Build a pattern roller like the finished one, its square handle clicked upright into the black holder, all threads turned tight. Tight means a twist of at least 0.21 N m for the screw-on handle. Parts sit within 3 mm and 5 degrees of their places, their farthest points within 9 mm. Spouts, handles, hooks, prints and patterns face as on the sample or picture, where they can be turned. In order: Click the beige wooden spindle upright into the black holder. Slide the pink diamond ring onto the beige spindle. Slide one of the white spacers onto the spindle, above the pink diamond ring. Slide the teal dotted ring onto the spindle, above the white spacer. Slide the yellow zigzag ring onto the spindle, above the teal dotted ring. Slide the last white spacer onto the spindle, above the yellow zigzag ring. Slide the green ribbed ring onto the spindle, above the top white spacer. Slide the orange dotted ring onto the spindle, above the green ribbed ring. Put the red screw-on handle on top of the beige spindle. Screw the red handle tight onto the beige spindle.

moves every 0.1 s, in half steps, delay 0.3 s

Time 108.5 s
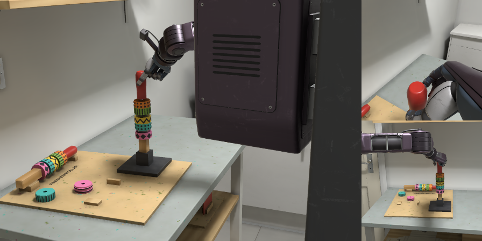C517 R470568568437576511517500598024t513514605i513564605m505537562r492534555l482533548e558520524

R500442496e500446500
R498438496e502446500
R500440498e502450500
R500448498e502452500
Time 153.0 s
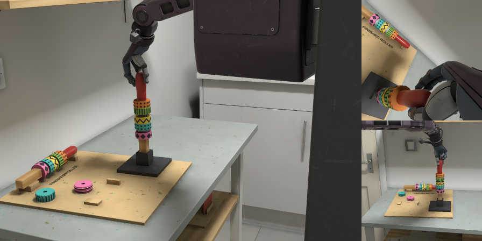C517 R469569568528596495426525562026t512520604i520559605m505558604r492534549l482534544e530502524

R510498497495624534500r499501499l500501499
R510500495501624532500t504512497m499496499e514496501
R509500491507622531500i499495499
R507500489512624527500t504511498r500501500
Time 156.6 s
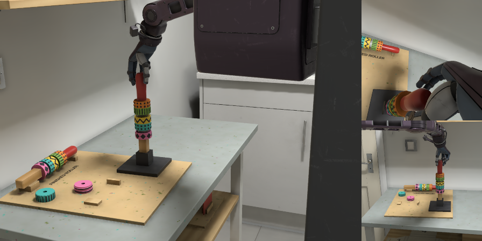C517 R469569569510598481431521570040t513513604i520565605m505566605r492534555l482533550e534503524

Rt501512498i499496499m500497499r500500499
Rt503529489i498489496m500490495r500500497l501500498
Rt505542478i497480492m499482491
R500498498500504500500i497480492
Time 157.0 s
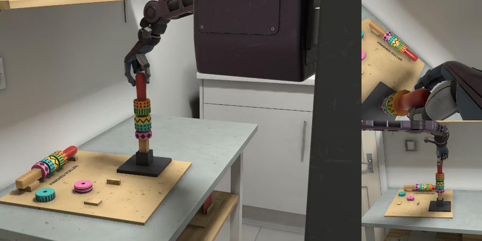C517 R469569569519598492410521539028t513518605i521558606m505559605r492534555l482533550e532504524

R498498498500524500500t505542476i497477491m500478490r500500498l501500498
R498498500500546500500r500500498
R500498498500558500500r500500498l500500498
R500498498500558500500t508542476i497479492r500500498l500500498
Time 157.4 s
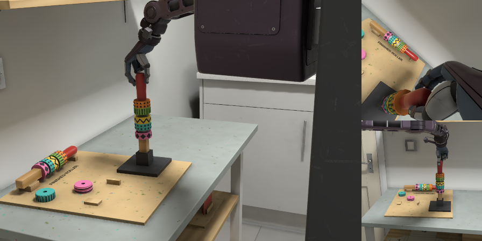C517 R469569568519598492410520539024t513522604i519557604m504559604r492534553l482533548e532504524

R500498498500558498500t510540479i497482493m494479491r500500498
R502498500500560498500t512533486i497487496m494483494r500500498l500501498
R502498500500560500500t514528489i497490497m494486495r500501498e486486499
R504498500500560500500t515529489i497489497m497484494
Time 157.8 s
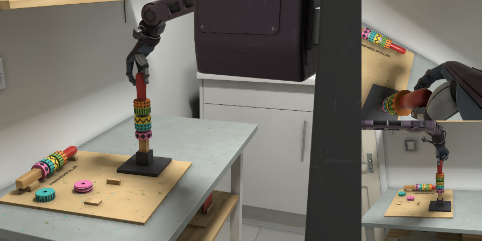C517 R469569568515598487425520563023t507521604i521556604m511559604r492534551l482533546e534502524

R504498500500558500500t514530488i497487496l500501499
R502498498500554500500r499501499
R500498498500536498500
Rt513530488
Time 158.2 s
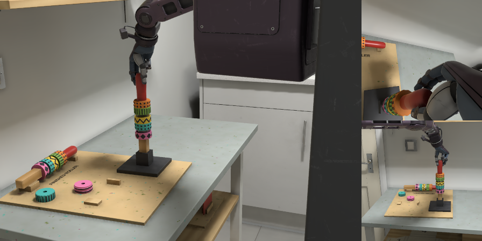C517 R469569568508598482460520590024t508521604i521556605m506559605r492535548l482534544e531500524

Rt514531487m498484494r500501499
hold
hold
R502498498500514500500
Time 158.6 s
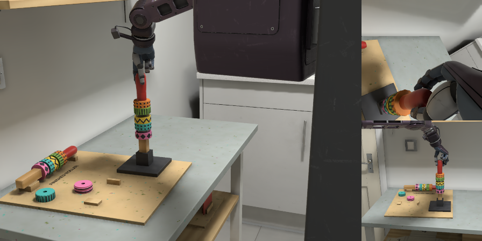C517 R468569569503598480484520597024t508521604i521556605m506559605r491535547l482535543e529500524

R502498498500532500500t515532486i497486495m500485494
R502498498498546500500
R502498498498552500500
R500498496500552500500
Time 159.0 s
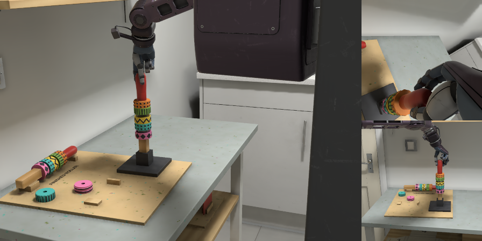C517 R469569569503598480486520597023t509521604i521556605m504558605r491536547l482535543e528500524

R502498496500552500500
R502498496500552500500t517532485i496486495
R502500496498554498500e459500486
R502500496498542498500
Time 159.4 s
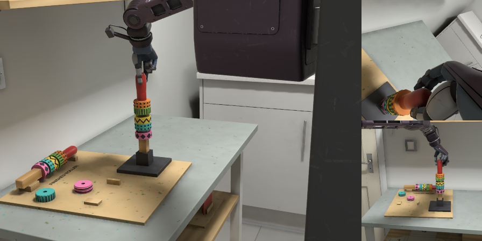C517 R469569569496598480517520596023t509521604i521556605m505559605r491536547l482535543e524500523

Rt503528486i498485494m500481492
R505496490500506500500t491513494i499489496m501485494
Rt490506500i499490497m500486495
Rt489500503i499495499m500492498
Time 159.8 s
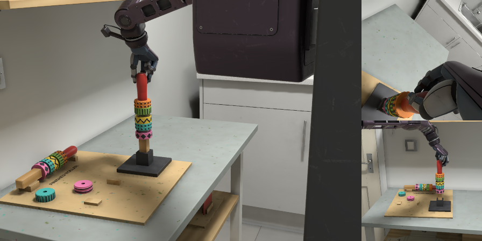C517 R468569569490598482546520587007t525534600i519552604m504557604r491536547l482535543e517500521

Rt489495505i500498500m500496499
Rt491492506i500498501m500499501
Rt492490506i501501501m500502501r500500501
Rt491479508i502509502m501509503l501498502
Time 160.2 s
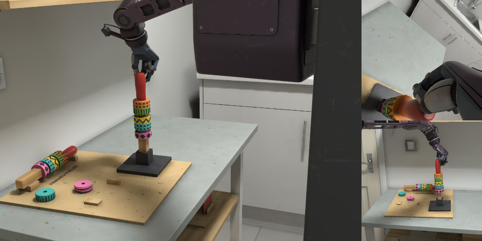C517 R469568569489598483551520584000t526549594i518544602m504547602r491536547l482535543e517500521

Rt490469509i502518502m501517503r500498505l501499504
Rt490467508i502519501m501517502r500498507l500499504
Rt488471504
Rt486478500i500505500m500505500r500500504
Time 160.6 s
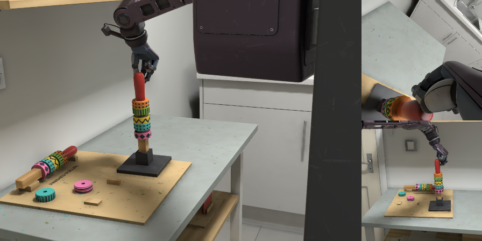C517 R469568569489598483551520584000t526546596i518547604m505548603r491536547l482534543e517500521

Rt486483498l500500501
Rt487488498r500500501l500500501
Rt488492498l500500501
Rt489496498l500500501
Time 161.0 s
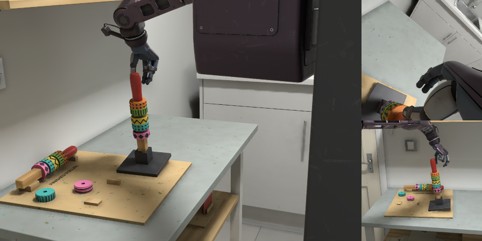C517 R469568569489598483551520583039t518513605i520565605m506565605r492534554l482533547e517500521

Rt489498499l500500501
Rt490500499
Rt490502499l501500501
Rt490503499
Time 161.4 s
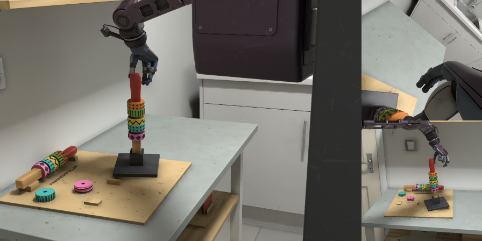C517 R468569569489598483551520583048t514505604i520566605m505566605r492534555l482533548e517500521

Rt490503499
Rt490504499
Rt490504499
hold
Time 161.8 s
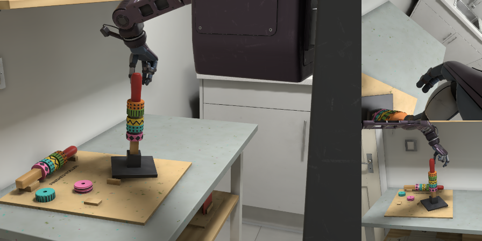C517 R468569569489598483551520583045t513508604i520566605m505566605r492534555l482533549e517500521

R506500495500470500500t491503499
R504500494500428500500
R506502495500396498500e561490517
R507502493500384498500t490501500
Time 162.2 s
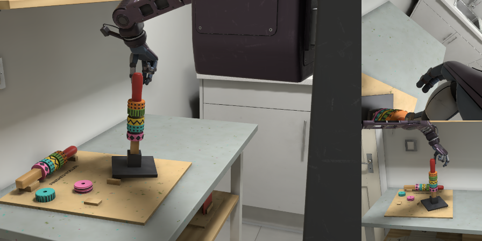C517 R468568569489598483551520583042t512511604i520566605m505566605r492534555l482533549e517500521

R505504492500382500500t491498500
R501504492500382500500t493495500
R501504492502384500500t496492500
R503502492502386500500t499490500
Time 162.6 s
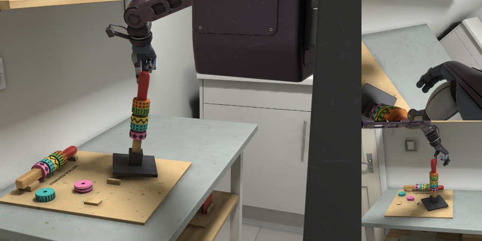C517 R468568569501598479497521598035t510518604i520566605m505566605r492534555l482533549e526499523

R503500492502410502500t506503501i500488500m500488500e506510499
R503498492502452502500t508504501e502506498
R503498494504482502500i500494500m500495500e502502500
R504500494t504502500i500498499m500498499
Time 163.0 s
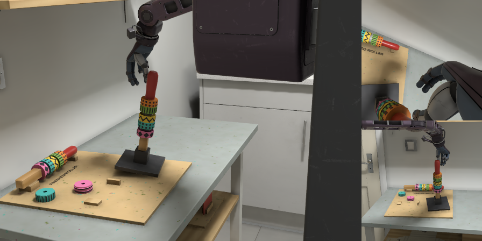C517 R468569569515598484436522573033t504520603i520566605m505566605r492534555l482533549e532502524

Rt503511497i499493498m499493498r500500498l500500499
Rt504518493i498488497m499488496l500500498
R506500497500512500500t500490503i500500501m500500501r500500501l500500501
R506502497500532500500t499480506
